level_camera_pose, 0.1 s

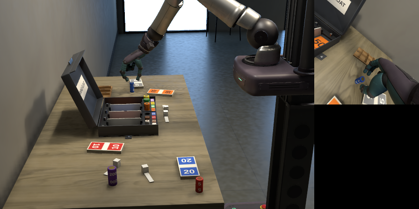R -124 602 1844, 0 100 0, -100 0 -4, 34, tips 15 22 124, 24 71 125, 7 72 125, -10 40 66, -22 39 60. Base. Camera 671, -1 37 93, 100 1 0
R469651711500600500400500496034t500500500i500500500m500500500r500500500l500500500 B500500500

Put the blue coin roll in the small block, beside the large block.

R468655711500600500400500496032t500502500i500498500m500497500
